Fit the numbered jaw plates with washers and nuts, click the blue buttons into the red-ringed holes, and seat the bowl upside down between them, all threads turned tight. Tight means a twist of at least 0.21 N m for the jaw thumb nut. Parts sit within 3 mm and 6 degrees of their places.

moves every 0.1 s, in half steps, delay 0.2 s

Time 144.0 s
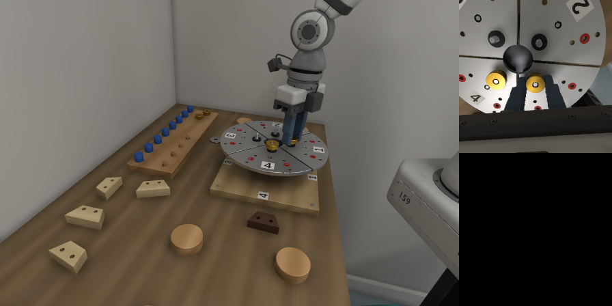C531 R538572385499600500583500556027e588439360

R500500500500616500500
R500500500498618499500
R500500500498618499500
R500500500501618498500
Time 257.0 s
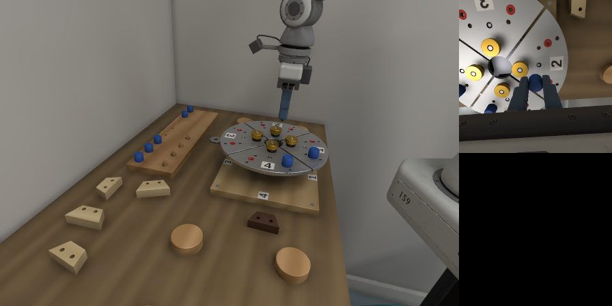C531 R540563399499600500524500597020e593437362

R550510465
R529526480
R512530491
R504522498
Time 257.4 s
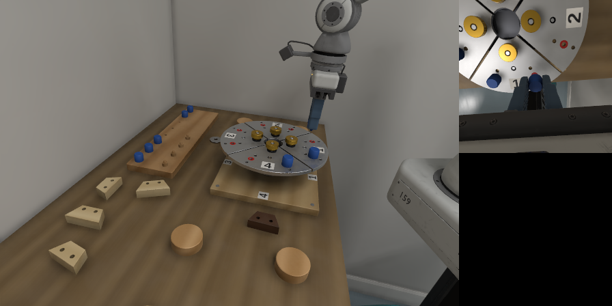C531 R552565391500600500524500597020e600435357

R501512498
hold
R499502502
hold
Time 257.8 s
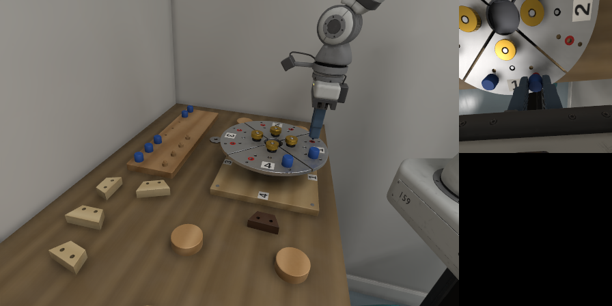C531 R553569391500600500524500597020e597436359

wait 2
R500500500
R502502501
R502504501
R500506500
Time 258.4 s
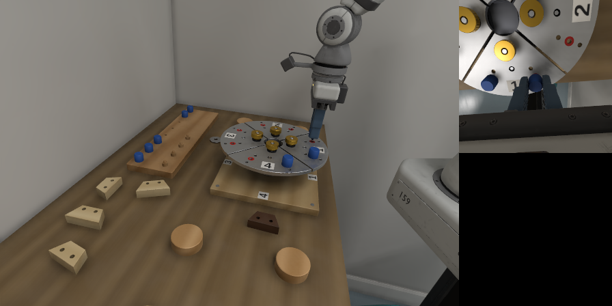C531 R553570391500600500524500597020e597436360

R500508500
R500508500
R500508500
R500508500
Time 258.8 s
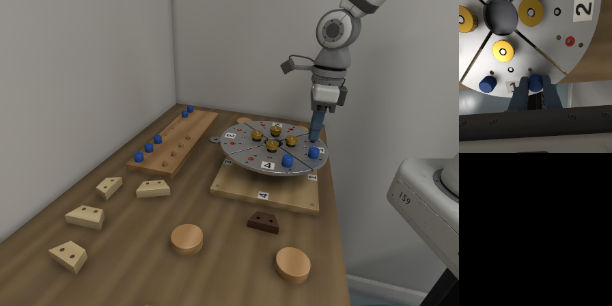C531 R553571391500600500524500597020e596436360

R500506500
hold
R500502500
hold
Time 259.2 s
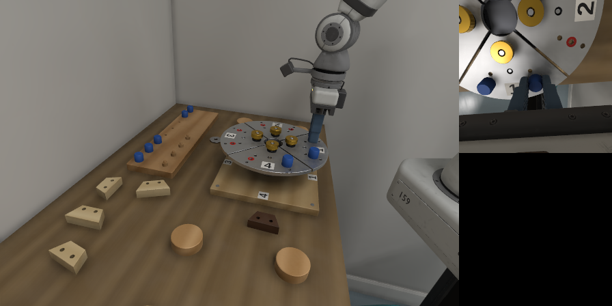C531 R553573391500600500524500597020e595437361

hold
R500504500
R500510500
R500514500
R500518500
R500520500
R500522500
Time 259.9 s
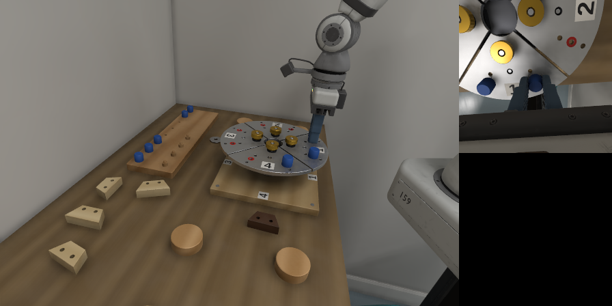C531 R553573391500600500524500597020e594437361

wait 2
R500518500
R500512500
R500506500
R500504500
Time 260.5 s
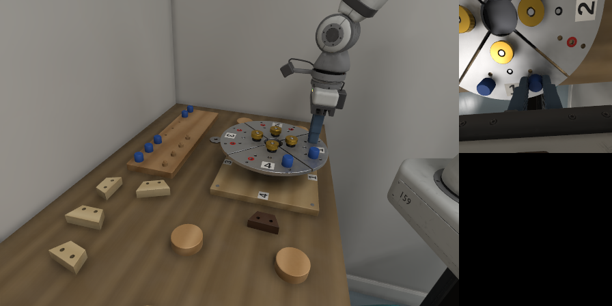C531 R553573391500600500524500597020e594437361

R500502500
hold
hold
R500502500500500500512
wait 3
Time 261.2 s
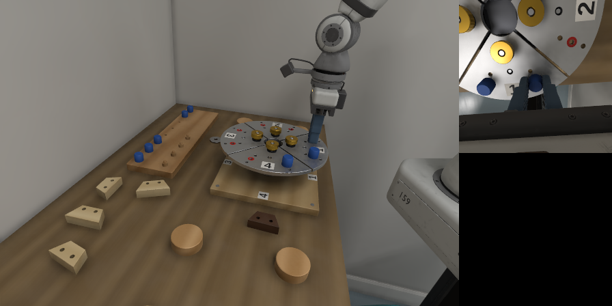C531 R553573391500600500524500597022e595437361

R500494500
R500478500
R500464500
R503462499
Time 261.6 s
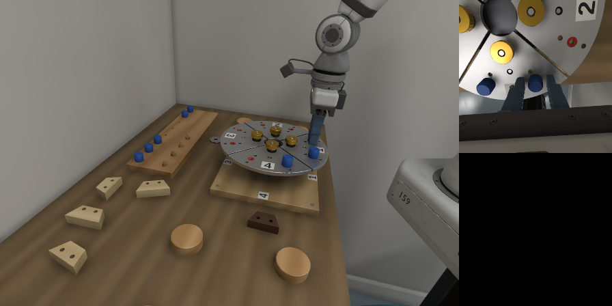C531 R553573391500600500524500597032e595437361

R500468500
R499482502
hold
hold
